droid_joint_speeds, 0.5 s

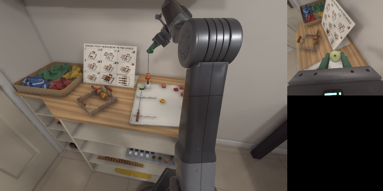R joints -43 33 43 34 81 125, 485 489 427, -11 65 -75, 99 16 -1, 36. Torso joints 380. Base. Head 40 39. Camera -103 56 673, 60 49 -63, 64 -77 0

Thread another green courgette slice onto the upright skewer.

[-0.03, 0.15, -0.20, -0.03, 0.02, 0.05, 0.76, 0.000, 0.000, 0.000, 0.000, 0.00, 0.00]
